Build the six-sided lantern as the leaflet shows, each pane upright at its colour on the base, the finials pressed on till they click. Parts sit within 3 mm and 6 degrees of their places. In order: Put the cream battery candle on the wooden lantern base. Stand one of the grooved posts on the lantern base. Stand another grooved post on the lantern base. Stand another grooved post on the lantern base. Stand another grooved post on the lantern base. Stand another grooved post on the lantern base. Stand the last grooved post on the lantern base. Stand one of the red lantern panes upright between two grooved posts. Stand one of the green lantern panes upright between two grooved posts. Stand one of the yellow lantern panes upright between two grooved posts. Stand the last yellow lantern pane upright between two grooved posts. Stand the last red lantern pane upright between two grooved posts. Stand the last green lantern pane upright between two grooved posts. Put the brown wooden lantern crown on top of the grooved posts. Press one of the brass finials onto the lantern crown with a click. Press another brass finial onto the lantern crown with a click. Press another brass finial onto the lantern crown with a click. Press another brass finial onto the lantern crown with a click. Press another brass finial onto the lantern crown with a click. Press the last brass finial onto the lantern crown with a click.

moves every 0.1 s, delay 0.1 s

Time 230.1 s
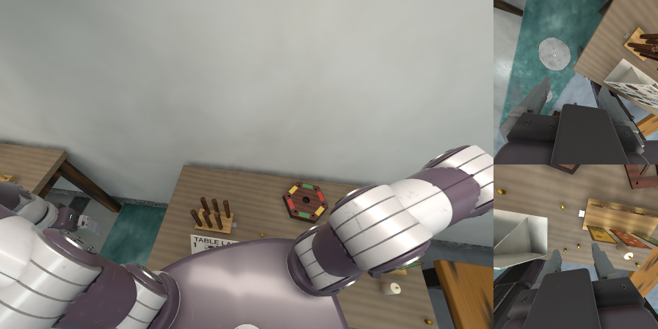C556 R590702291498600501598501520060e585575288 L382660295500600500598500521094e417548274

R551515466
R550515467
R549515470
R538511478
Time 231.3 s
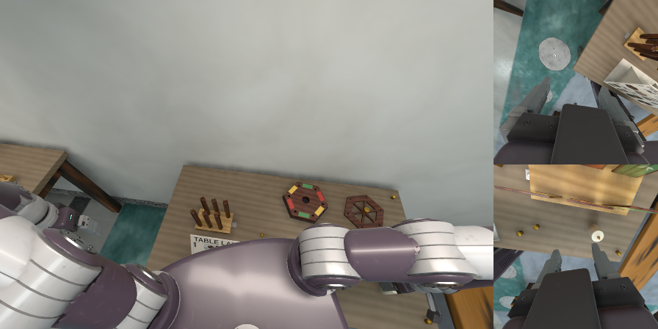C556 R627716267500600500598500520060e618589268 L382661296500600500598500521094e416548274

R546516492e504529493
R542517496e500519496 Le508506495
R526513499
R508508499
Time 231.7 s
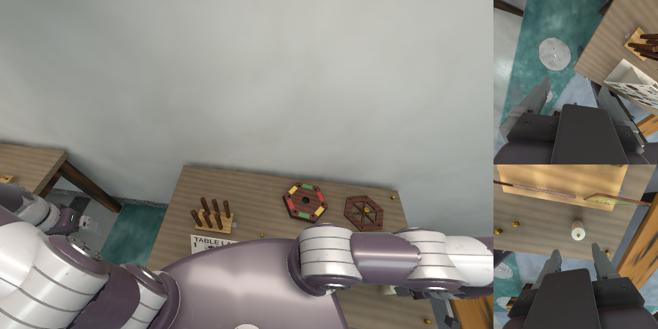C556 R642722264499600500598501520060e620598266 L382661296500600500598500521094e418549273

R500502500
hold
hold
hold
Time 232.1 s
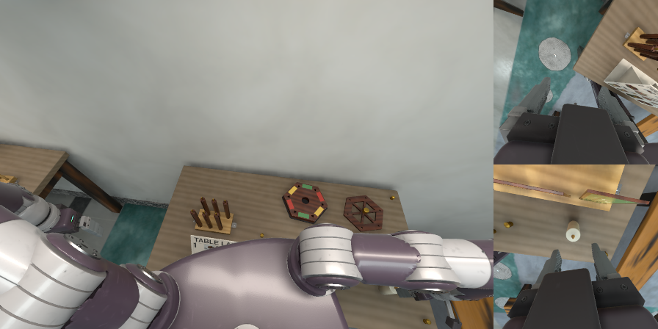C556 R645725263500600500598500520060e621602265 L382662295500600500598500521094e417549274

hold
hold
R499499501
hold
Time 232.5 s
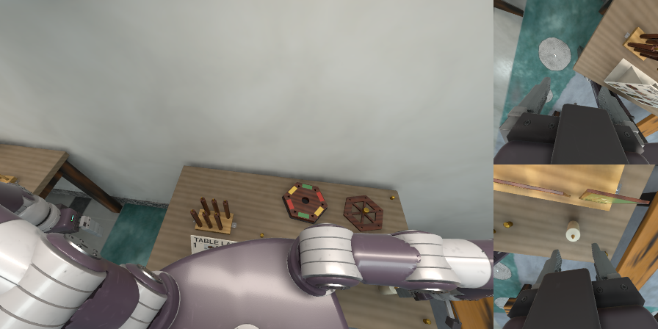C556 R644725263500600500598500520060e621602266 L382662296500600500598500521094e417549274

hold
hold
hold
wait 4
R498498500
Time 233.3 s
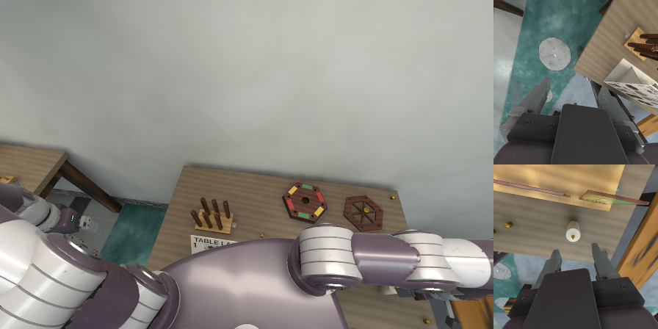C556 R644725264500600500598500520060e621602266 L382662296500600500598500521094e417549274

hold
R499499500
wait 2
R498511504
R496524507
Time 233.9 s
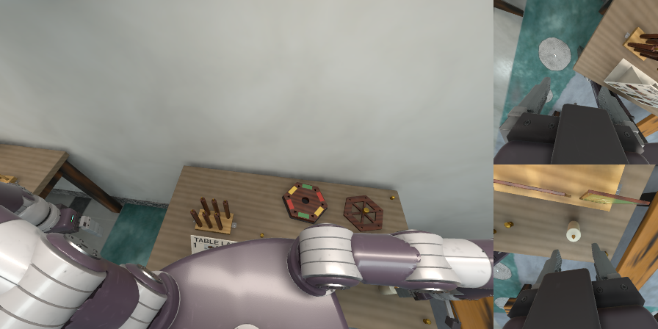C556 R644725264500600500598500520060e621601266 L382662296500600500598500521094e417549274

R496533507
R497536506
R497536504
R498534501
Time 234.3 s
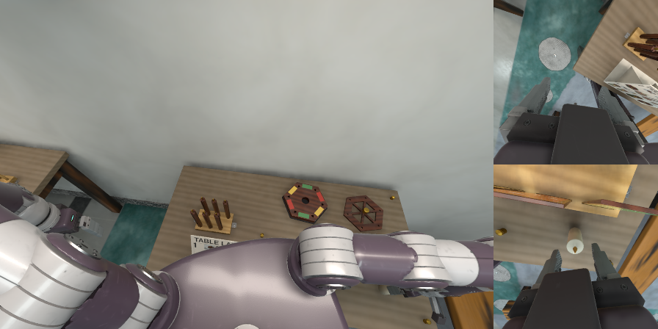C556 R643738266499600500598501520060e622614268 L382662296500600500598500521094e417549274

R499530500
R499524500
R499514500
hold
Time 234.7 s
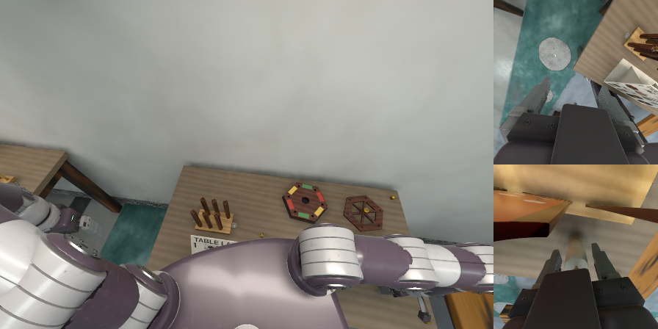C556 R643751267499600500598501520060e621627268 L382662296500600500598500521094e417549274

hold
hold
R500499500501500500495
hold
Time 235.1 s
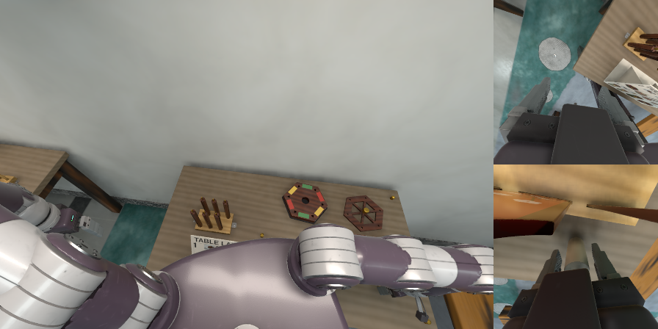C556 R643752267500600500598500520060e621628268 L382662296500600500598500521094e417549274

R499499500500500500495
hold
R499499500500500500495
hold
